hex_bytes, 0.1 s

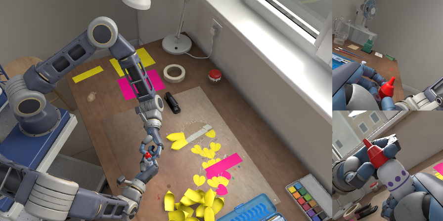R -71 938 520, -17 3 98, 98 -8 18, 0, tips 11 47 94, 17 31 64, 5 29 62, -7 24 57. L -73 881 469, -54 25 -80, -81 8 58, 2, tips 12 -29 83, 15 -56 96, 5 -32 56, -8 -35 48. Camera 1794, 0 79 61, 100 0 0

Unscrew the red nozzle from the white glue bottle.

7FC8167FB7737F4801FFF8008008008008008008008008008008008008008008008C18057D9FFF800800800800800800800800800800800800
